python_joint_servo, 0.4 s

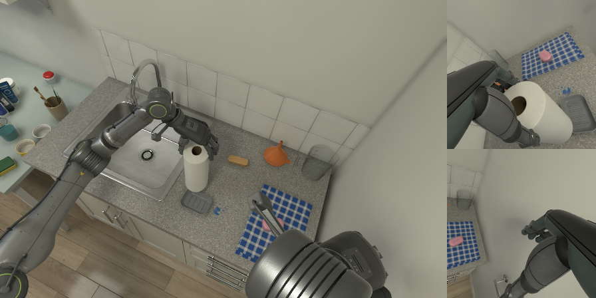R joints 122 7 34 14 -114 27, 709 44 630, 0 0 -100, 100 0 0, 114, tips 18 -13 147, 25 124 148, 5 125 149, -15 125 145, -33 123 122. L joints 45 66 84 79 -95 -15, 663 548 260, 0 0 -100, -88 48 0, 89, tips 17 -5 150, 25 -113 150, 5 -111 149, -15 -110 145, -33 -112 128. Torso joints 739. Camera 508 31 1088, 26 50 -83, 93 -35 7
right.servo_j([2.129, 0.122, 0.590, 0.236, -1.998, 0.465])
right.gripper.move(0.114)
right.move_thumb(0.018, -0.013, 0.147)
right.move_index(0.025, 0.124, 0.148)
right.move_middle(0.005, 0.125, 0.149)
right.move_ring(-0.015, 0.125, 0.145)
right.move_little(-0.033, 0.123, 0.122)
left.servo_j([0.783, 1.153, 1.470, 1.379, -1.652, -0.268])
left.gripper.move(0.089)
left.move_thumb(0.017, -0.005, 0.150)
left.move_index(0.025, -0.113, 0.150)
left.move_middle(0.005, -0.111, 0.149)
left.move_ring(-0.015, -0.110, 0.145)
left.move_little(-0.033, -0.112, 0.128)
torso.move(0.739)

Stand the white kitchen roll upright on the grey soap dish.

left.servo_j([0.784, 1.102, 1.606, 1.500, -1.719, -0.316])
left.gripper.move(0.074)
left.move_thumb(0.017, -0.022, 0.150)
left.move_index(0.026, -0.105, 0.151)
left.move_middle(0.005, -0.100, 0.149)
left.move_ring(-0.015, -0.108, 0.145)
left.move_little(-0.033, -0.111, 0.129)
